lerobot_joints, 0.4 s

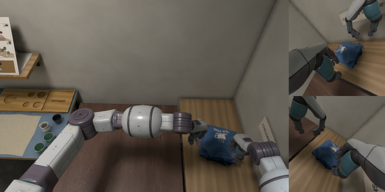R joints 119 65 -94 97 82 -52 12, 794 -361 227, -3 -1 -100, 92 39 -3, 35, tips 22 30 153, 30 86 154, 6 86 154. L joints 104 15 -76 91 48 -78 52, 788 -164 222, -2 1 -100, -93 37 2, 35, tips 21 -30 153, 30 -85 154, 6 -86 154. Torso joints 423. Base. Camera 167 -221 1218, 57 32 -75, 47 -88 -2
{"right_j1.pos": 118.6, "right_j2.pos": 64.8, "right_j3.pos": -93.9, "right_j4.pos": 97.3, "right_j5.pos": 82.5, "right_j6.pos": -51.6, "right_j7.pos": 12.2, "right_grip.pos": 30, "right_thumb_x.pos": 21.5, "right_thumb_y.pos": 30.2, "right_thumb_z.pos": 152.9, "right_index_x.pos": 29.7, "right_index_y.pos": 85.8, "right_index_z.pos": 154.2, "right_middle_x.pos": 5.7, "right_middle_y.pos": 86.2, "right_middle_z.pos": 154.4, "left_j1.pos": 104.2, "left_j2.pos": 15.3, "left_j3.pos": -76.0, "left_j4.pos": 91.4, "left_j5.pos": 48.3, "left_j6.pos": -77.5, "left_j7.pos": 52.2, "left_grip.pos": 29, "left_thumb_x.pos": 21.4, "left_thumb_y.pos": -30.1, "left_thumb_z.pos": 153.3, "left_index_x.pos": 29.8, "left_index_y.pos": -85.3, "left_index_z.pos": 154.4, "left_middle_x.pos": 5.7, "left_middle_y.pos": -86.0, "left_middle_z.pos": 154.4, "t1.pos": 423.1, "forward.pos": 0.0, "left.pos": 0.0, "turn_left.pos": 0.0}

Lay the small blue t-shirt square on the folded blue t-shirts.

{"right_j1.pos": 122.2, "right_j2.pos": 62.4, "right_j3.pos": -94.2, "right_j4.pos": 95.1, "right_j5.pos": 85.2, "right_j6.pos": -58.0, "right_j7.pos": 12.3, "right_grip.pos": 30, "right_thumb_x.pos": 21.5, "right_thumb_y.pos": 30.3, "right_thumb_z.pos": 153.0, "right_index_x.pos": 29.8, "right_index_y.pos": 85.7, "right_index_z.pos": 154.3, "right_middle_x.pos": 5.8, "right_middle_y.pos": 86.2, "right_middle_z.pos": 154.4, "left_j1.pos": 106.3, "left_j2.pos": 18.9, "left_j3.pos": -74.2, "left_j4.pos": 88.9, "left_j5.pos": 55.9, "left_j6.pos": -76.0, "left_j7.pos": 41.8, "left_grip.pos": 29, "left_thumb_x.pos": 21.6, "left_thumb_y.pos": -30.6, "left_thumb_z.pos": 153.2, "left_index_x.pos": 29.7, "left_index_y.pos": -84.8, "left_index_z.pos": 154.4, "left_middle_x.pos": 5.8, "left_middle_y.pos": -85.5, "left_middle_z.pos": 154.3, "t1.pos": 423.5, "forward.pos": 0.0, "left.pos": -0.1, "turn_left.pos": 0.0}
